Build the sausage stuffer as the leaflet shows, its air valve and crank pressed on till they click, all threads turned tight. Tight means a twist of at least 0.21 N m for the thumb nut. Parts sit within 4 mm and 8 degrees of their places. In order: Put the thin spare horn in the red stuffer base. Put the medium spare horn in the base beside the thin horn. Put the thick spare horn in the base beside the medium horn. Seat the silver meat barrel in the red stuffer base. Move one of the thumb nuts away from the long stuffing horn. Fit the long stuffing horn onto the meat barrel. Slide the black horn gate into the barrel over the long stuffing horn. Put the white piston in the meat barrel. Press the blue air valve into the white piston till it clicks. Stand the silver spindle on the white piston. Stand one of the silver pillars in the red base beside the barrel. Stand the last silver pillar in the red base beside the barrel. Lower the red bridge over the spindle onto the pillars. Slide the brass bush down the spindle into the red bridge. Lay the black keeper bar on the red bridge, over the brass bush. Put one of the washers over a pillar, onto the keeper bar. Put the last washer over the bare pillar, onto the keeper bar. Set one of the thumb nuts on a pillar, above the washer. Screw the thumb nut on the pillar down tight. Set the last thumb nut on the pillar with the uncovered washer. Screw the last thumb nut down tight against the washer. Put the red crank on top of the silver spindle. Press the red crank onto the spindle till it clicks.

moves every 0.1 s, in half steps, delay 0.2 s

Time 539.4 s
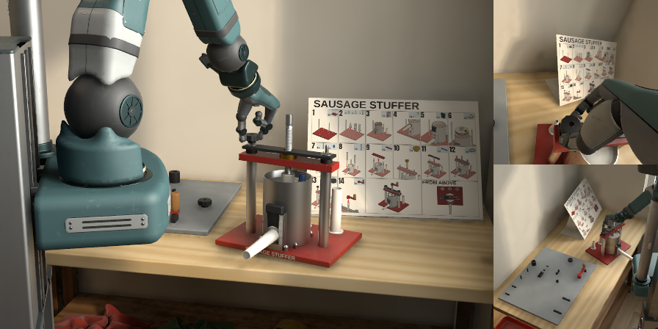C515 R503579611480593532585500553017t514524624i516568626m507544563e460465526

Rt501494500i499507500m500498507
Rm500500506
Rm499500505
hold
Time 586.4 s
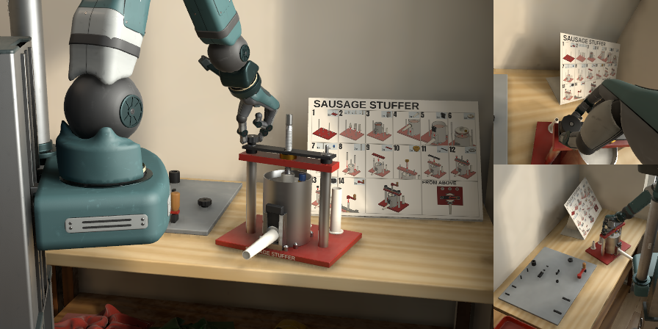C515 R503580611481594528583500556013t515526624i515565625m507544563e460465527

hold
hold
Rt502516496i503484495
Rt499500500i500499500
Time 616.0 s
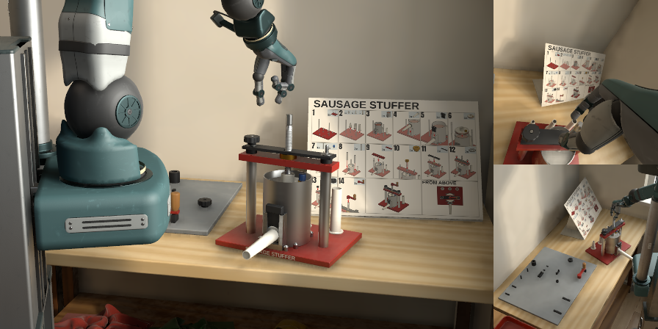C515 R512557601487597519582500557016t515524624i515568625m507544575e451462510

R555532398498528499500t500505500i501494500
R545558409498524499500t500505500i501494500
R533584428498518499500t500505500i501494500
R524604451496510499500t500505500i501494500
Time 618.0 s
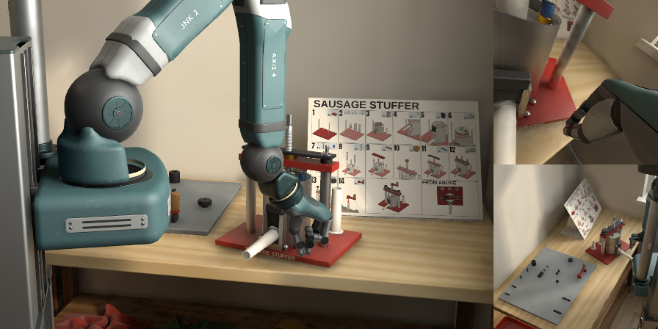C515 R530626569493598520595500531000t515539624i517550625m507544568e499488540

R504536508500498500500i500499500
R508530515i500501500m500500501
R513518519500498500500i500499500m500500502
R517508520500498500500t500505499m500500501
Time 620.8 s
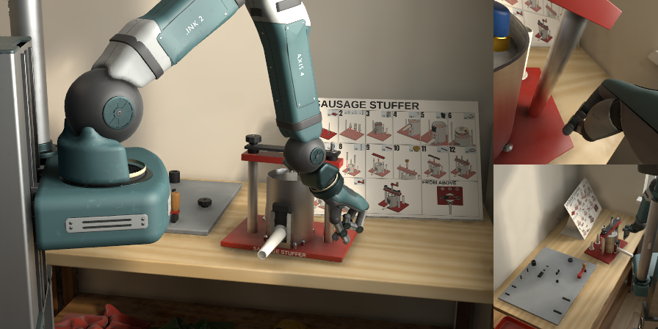C515 R549626583493598520595500532000t508553619i520532617m507545564e502492543

R498402499498496499500t506479504i498527508m500500502
R500388500498496499500t505469503i498534506m500499508
R500384500496496499500t504467502i498534504m500500508
R500384500496496499500t502479500i498526500m500500506
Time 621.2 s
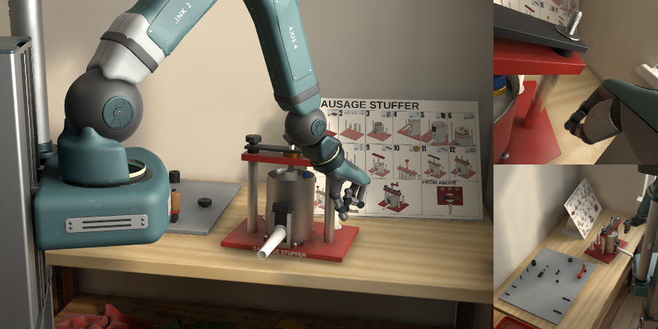C515 R549610583494598519594499533000t509541622i518549625m507545564e494483538

R499384502496496499500t501491500i499512498m500499505
R499384504498496499500i499504498
R498384508496494499500t502500500
R492388519496492499500t501500500i499499499
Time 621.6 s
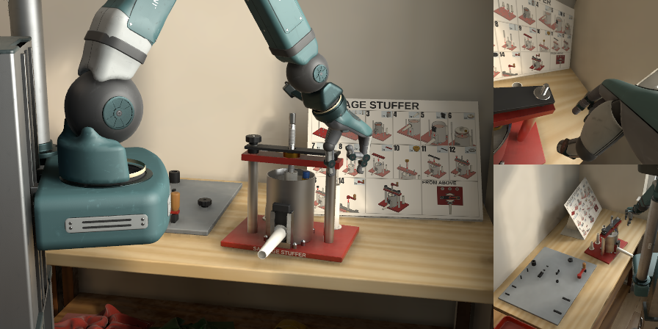C515 R549586583494598517593499536032t513514624i516580627m507544573e479471528

R487394536496488499500i500499500
R476410557496482499500t501501501i500499500
R463430579496476499500i500499500
R452456594496472499500
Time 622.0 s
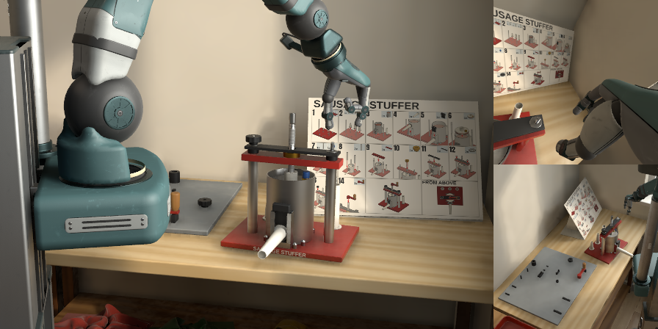C515 R547564587494599514590499543032t514514624i515579626m507543574e467465520

R443478602496472499500
R437494602498472499500
R429500600499472497500
R424500596499472497500
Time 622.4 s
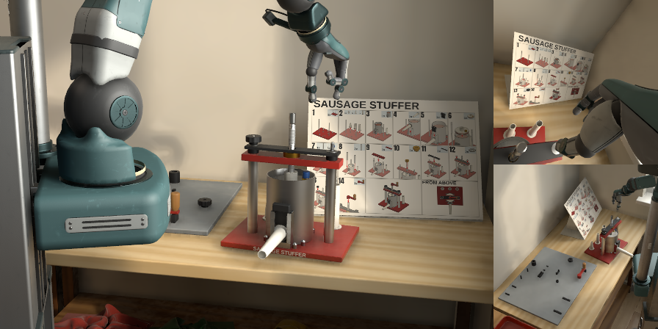C515 R538555605493599510581500559030t515515625i515578625m507543574e465465523

R419500594499472497500
R417502592501474498500
R412504588501474498500
R408502582499474497500
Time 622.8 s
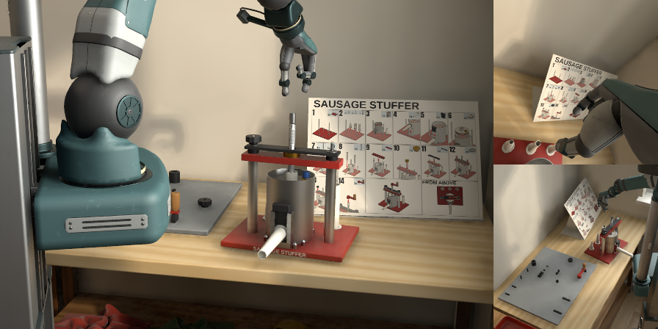C515 R526555622493599507569500572030t515515625i515578625m507543574e465467530

R404500579499474497500
R403500577501474498500
R398504571499474497500
R398512565499474497500
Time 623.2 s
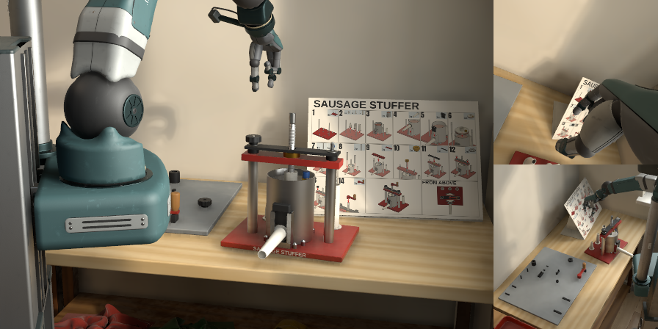C515 R506555640493600505552499585030t515515625i515578625m507543574e463469537

R398524560501476498500
R404542554501478498500
R413564544499478497500
R432586531499482497500
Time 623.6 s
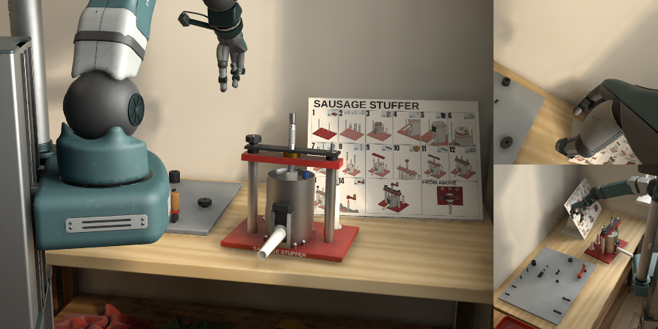C515 R487559653495600503536499593030t515516625i515578625m507543574e460471544

R454602519501486498500
R474612509501492498500
R489616503501494498500
R494616500501496498500
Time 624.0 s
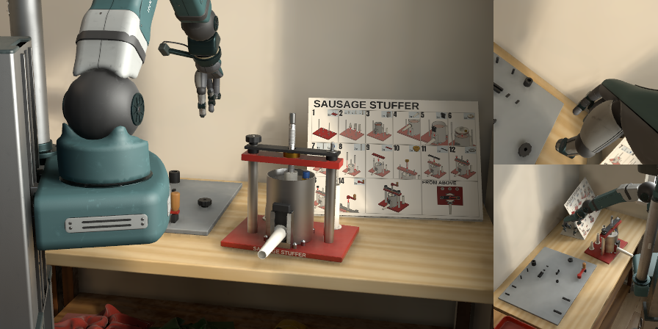C515 R475576659497600501525500597030t515516625i515578625m507543574e458477555

R498614499501496498500
R498616499499496497500
R500614500499496497500
R500604500501496498500
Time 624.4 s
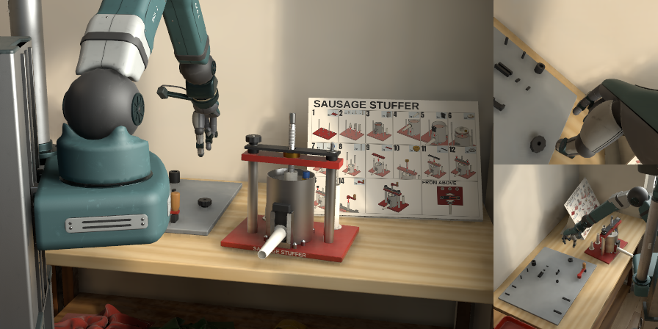C515 R474600659498600500522500597030t515516625i515578625m507543574e459486565

R501582498
R499552497501498498500
R501524498
hold
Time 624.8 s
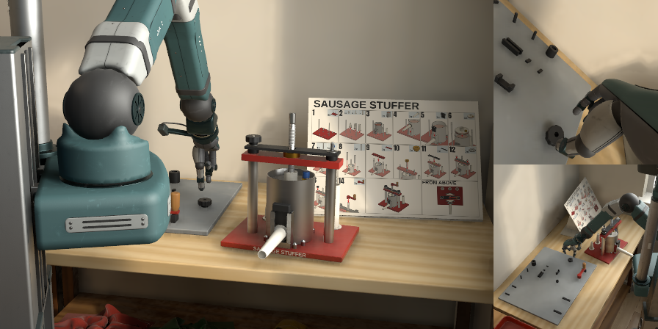C515 R474620659499600500520500598030t515516625i515578625m507543574e461498575

hold
hold
R499518497
R497536495
R497542495
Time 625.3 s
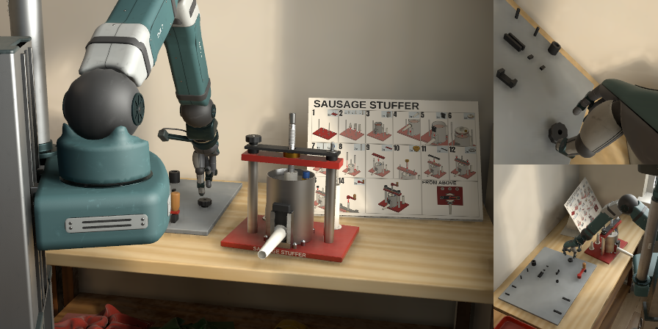C515 R474621659500600500520500598030t515516625i515578625m507543574e461500576

R499534497
R501518498
R500506500
hold
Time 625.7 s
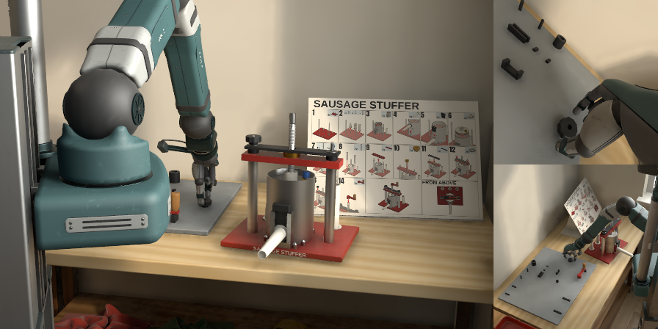C515 R474629658500600500520500598030t515516625i515578625m507543574e462504579

Rt500505500i500495500
hold
Rt500505500i500495500
Rt500505500i500495500
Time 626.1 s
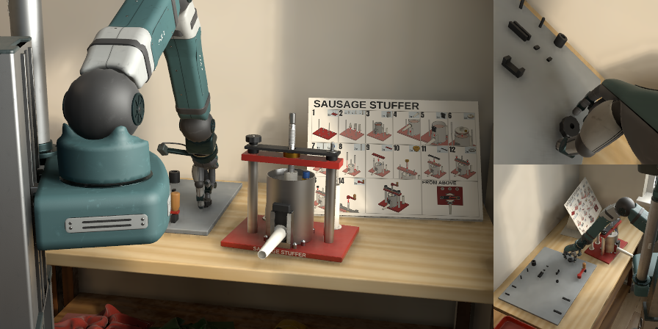C515 R474629659500600500520500598027t515517625i515576625m507543574e462505579

Rt500505500i500495500
Rt500505500i500495500
Rt500505500i500495500
Rt500506500i500495500
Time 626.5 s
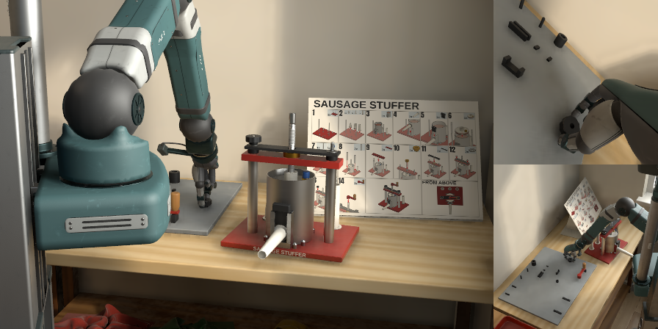C515 R474629659500600500520500598019t515523625i515571626m507543574e462505579

Rt500504499i500497499
Rt500510497i501492497m500500498
Rt501515496i502486496m500500497
Rt501516495i502484495m500500497
Ri502484496m500500497
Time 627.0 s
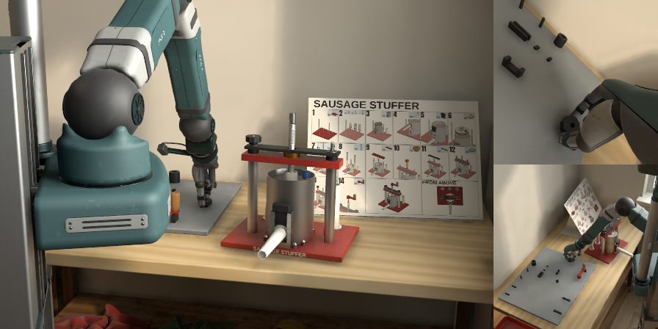C515 R474629659500600500520500598014t515526625i515568625m507543574e462505579

Rm500500497
Rm500500497
Rm500500497
hold
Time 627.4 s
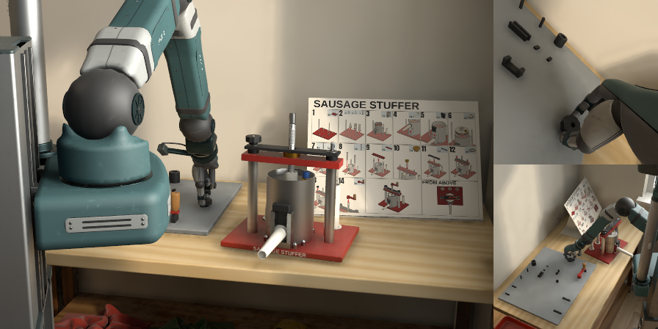C515 R474629659500600500520500598013t515527624i515567625m507543570e462505579

R501496498m500500497
R501476498
R500450500m500500497
R500418500
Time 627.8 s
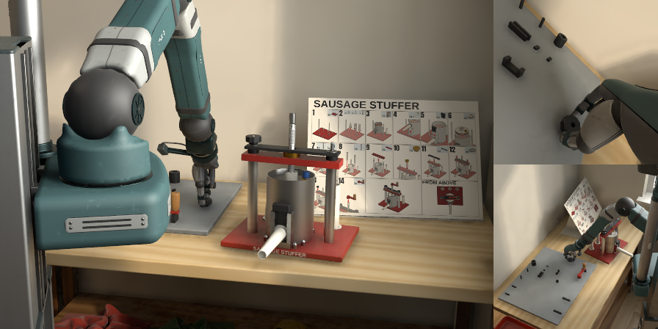C515 R474629658500600500520500598013t515527624i515567625m507543566e462505579

R500398500
R500386500m500501499
R500386500
R500384500
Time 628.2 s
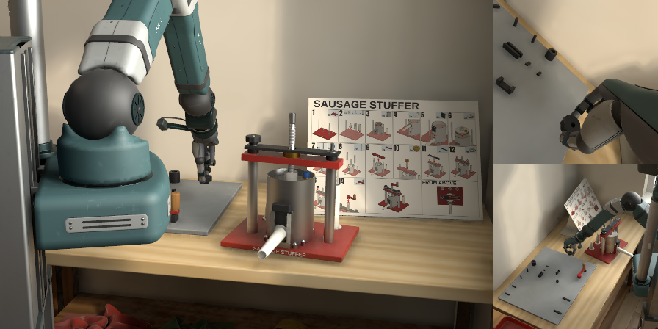C515 R474615658500600500520500598013t515527624i515567625m507543564e461495573

R500384500
R503386499
R507386498
R519390491500504500500
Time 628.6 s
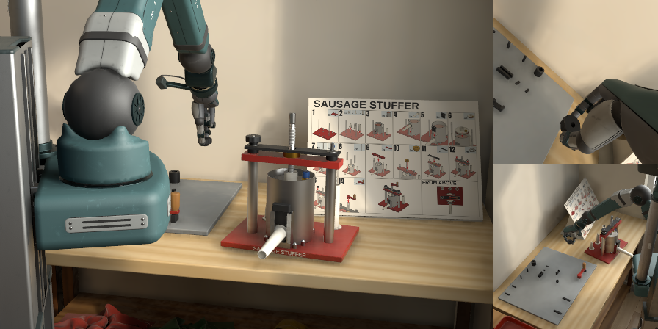C515 R474588658500600500520500598014t515527624i515567625m507544563e459483562

R536396484500508500500
R561412473500512500500
R579432462498516499500
R592458453498518499500
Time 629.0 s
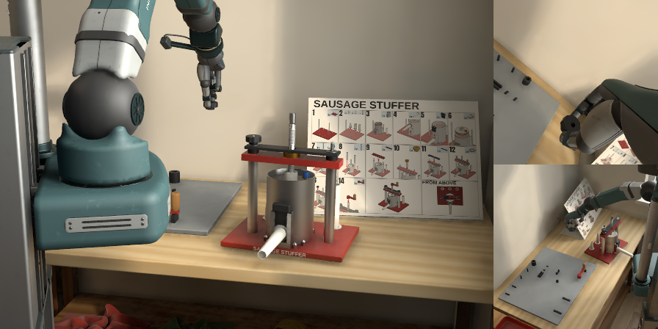C515 R479566656500600501523499597014t515527624i515567625m507544563e458475551

R598476447500520500500
R601490439500522500500
R598494434500522500500
R597500430498522499500
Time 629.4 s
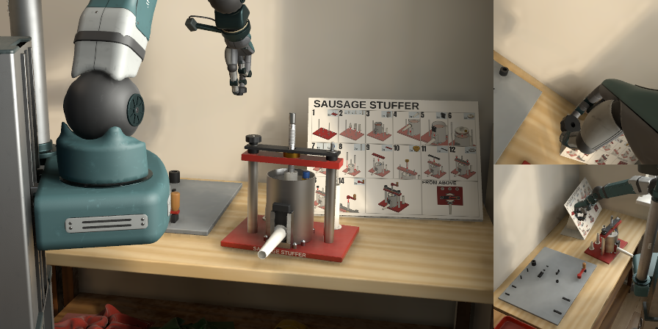C515 R497558646500600501536499593014t515527624i515567625m507544563e461471543

R596500425498522499500
R593500422500522500500
R588500418500522500500
R585500413500524500500
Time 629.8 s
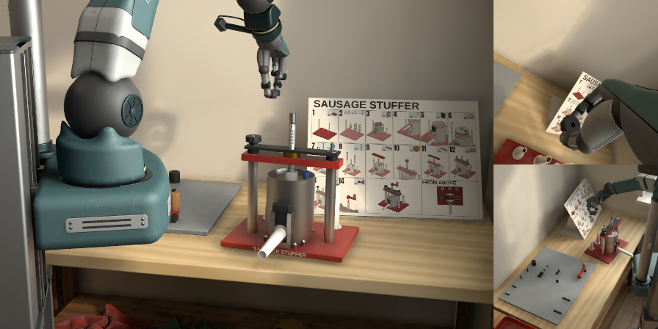C515 R516558632500600500550500587014t515527624i515567625m507544563e464469537

R582500410498524499500
R577500407498522499500
R573504405498522499500
R563528413500520500500
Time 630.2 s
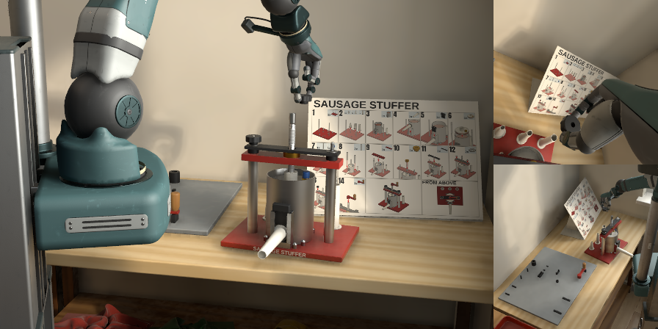C515 R531558615499600500564500577014t515527624i515567625m507544563e466467530

R550552426500518500500
R531564453
R515558478
R505536491
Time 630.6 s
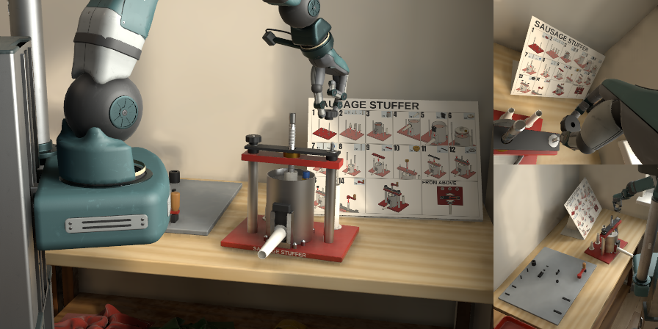C515 R542565599500600500574500567014t515527624i515567625m507544563e468466526

R501514496500500500500
hold
hold
hold
